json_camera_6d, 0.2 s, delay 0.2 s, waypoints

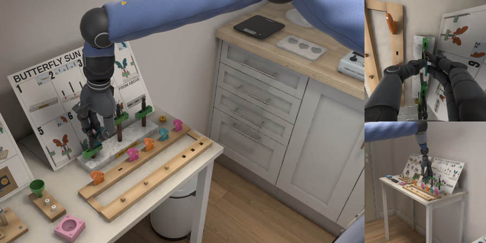R -245 36 1108, -15 72 67, -76 -52 38, 0, tips 0 -11 176, 15 12 178, -15 10 178. Base. Camera 844, 6 -77 -63
{"arm": {"position": [-0.245, 0.036, 1.108], "rotation": [-0.626, 0.456, -0.632, -0.765, -0.518, 0.383], "gripper": 0.000, "thumb": [0.000, -0.011, 0.176], "index": [0.015, 0.012, 0.178], "middle": [-0.015, 0.010, 0.178]}, "base": [0.000, 0.000, 0.000]}

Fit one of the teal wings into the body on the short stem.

{"arm": {"position": [-0.244, 0.038, 1.111], "rotation": [-0.619, 0.454, -0.641, -0.769, -0.518, 0.375], "gripper": 0.000, "thumb": [0.000, 0.000, 0.172], "index": [0.015, 0.005, 0.175], "middle": [-0.015, 0.002, 0.175]}, "base": [-0.001, 0.000, 0.000]}
